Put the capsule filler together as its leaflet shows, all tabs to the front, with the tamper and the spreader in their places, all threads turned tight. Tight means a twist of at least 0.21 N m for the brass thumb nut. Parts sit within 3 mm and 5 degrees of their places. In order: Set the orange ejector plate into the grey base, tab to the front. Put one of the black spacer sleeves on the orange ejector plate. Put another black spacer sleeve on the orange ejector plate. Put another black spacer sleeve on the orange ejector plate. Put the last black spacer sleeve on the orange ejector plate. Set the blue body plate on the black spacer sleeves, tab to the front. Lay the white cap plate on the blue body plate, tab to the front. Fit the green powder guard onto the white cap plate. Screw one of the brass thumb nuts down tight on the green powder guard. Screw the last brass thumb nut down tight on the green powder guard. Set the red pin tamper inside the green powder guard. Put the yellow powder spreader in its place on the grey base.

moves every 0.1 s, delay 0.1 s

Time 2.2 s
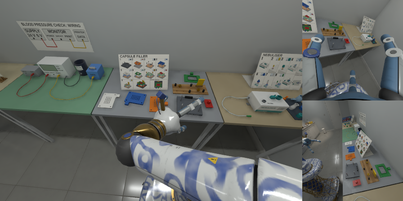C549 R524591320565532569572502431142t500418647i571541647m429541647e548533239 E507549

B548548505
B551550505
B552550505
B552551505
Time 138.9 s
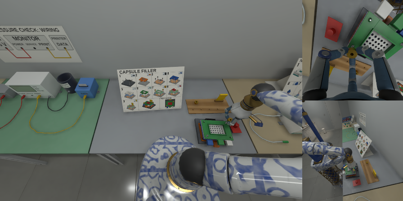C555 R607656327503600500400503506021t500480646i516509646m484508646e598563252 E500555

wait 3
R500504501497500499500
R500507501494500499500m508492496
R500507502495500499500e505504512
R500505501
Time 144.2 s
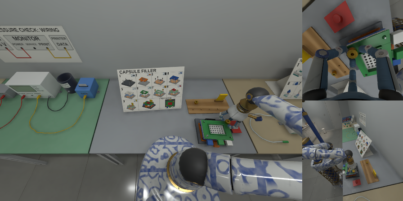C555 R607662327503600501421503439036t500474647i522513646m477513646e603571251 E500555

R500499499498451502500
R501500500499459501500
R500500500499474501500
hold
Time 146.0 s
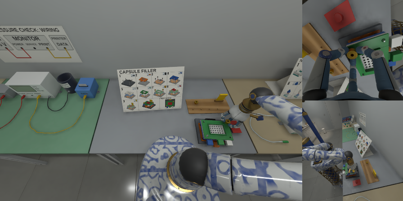C555 R608661327500600500414500449023t500481647i517508647m482512647e604573250 E500555

R500499500500556500500i488494494m512491494e490482508
R500499500500556500500m511491494
R500499500500557500500i487494494
R500499501500557500500e488482511
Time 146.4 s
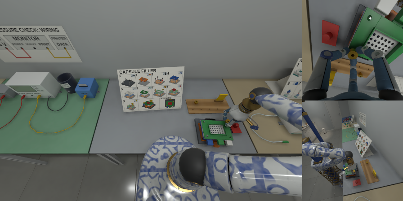C555 R608662327500600500404500527021t500483646i516508646m484512646e600565254 E500555

R500499501500556500500i487495494
R501499501501556500500
R501498501501556500500e486483512
R501498501500557500500
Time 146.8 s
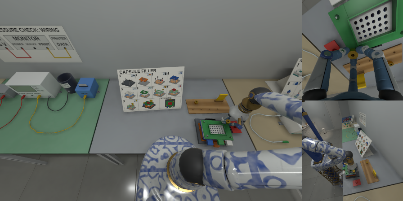C555 R608662327500600500453500588021t500483646i517508646m484512646e594557259 E500555

R501499500500556501500
R501498500500556500500i487496494m509491495e485487513
R502498500501556500500i486496493
R502498500501556500500
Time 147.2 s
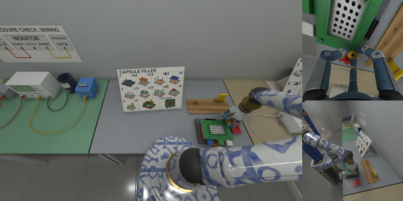C555 R607661327500600499531501595021t500483646i517508647m484512646e589551265 E500555

R502498500500556500500e486488514
R502498499500556500500
R502498499500557500500
R502498499500557500500t500510495i486497493e487492512
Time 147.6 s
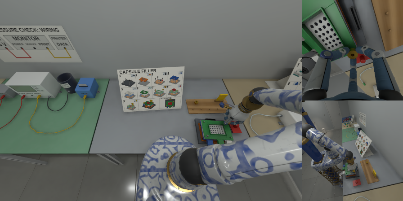C555 R607662327499600500590500544021t500482647i517508646m484512646e583546270 E500555

R502498499500557500500
R502498498500554500500
R501498498500541499500
R501498498500527499500t500511495i486498494e494497504
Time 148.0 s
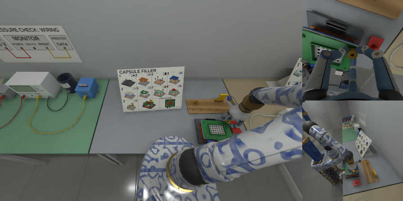C555 R608662327499600500595501468021t500482647i516508646m484511646e578544276 E500555

R500500499500500500500
hold
R500499499
Ri489496495m512494494
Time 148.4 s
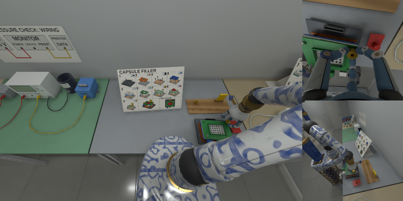C555 R607662328500600501593501462021t500482646i515509646m482510646e577543277 E500555

hold
hold
Rt500505498i495498498m506497498
R500498498t500499500i499500500m500499500
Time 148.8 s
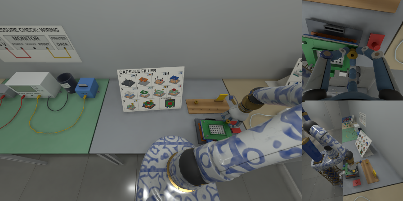C555 R607662328500600501593501462021t500482646i515509646m482511647e577543277 E500555

R500498498500498500500i501501500m499500500
R500499499500496500500t500499500m498501500
R500499499500482500500t500499499i501501499
R500499499499461500500t500497499i502502499m497502499
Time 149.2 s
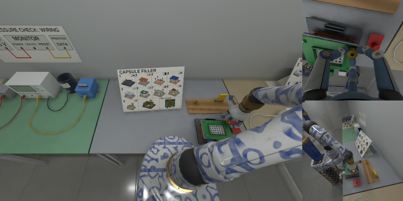C555 R608661328500600501594500467026t500480647i517510647m481511647e577543277 E500555

R500499499499447500500t500494500i505503500m496502500
R500499500500441500500i505503501m497501500
R500500501500439500500e515509485
R500500500500438500500t500499500i502501500
